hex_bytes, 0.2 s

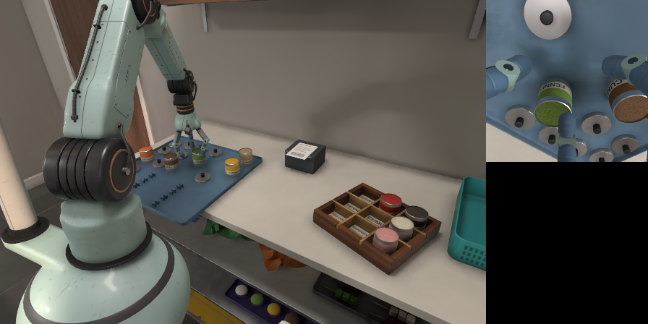R -216 497 986, 1 100 1, -94 0 34, 68, tips 0 -42 146, 36 21 146, -36 21 146. Base. Camera 605, -3 49 87, 100 6 0

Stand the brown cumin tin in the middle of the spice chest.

7B6A648157FE80880284F800800800800800800800800800800800800
